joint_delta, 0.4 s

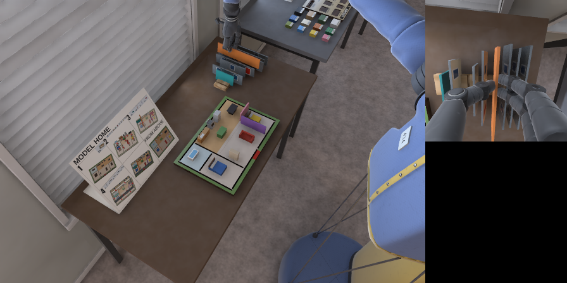R joints 98 58 -125 63 -67 11 -156, 789 -782 116, -2 -8 -100, -28 -96 8, 0, tips 0 -12 175, 15 10 177, -15 11 177. Torso joints 808. Base. Camera 526 592 1285, 14 -55 -82, -97 -26 1

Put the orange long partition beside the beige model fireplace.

R557508510607447474577500t500525486i500481491m500480490 T498 B500500500
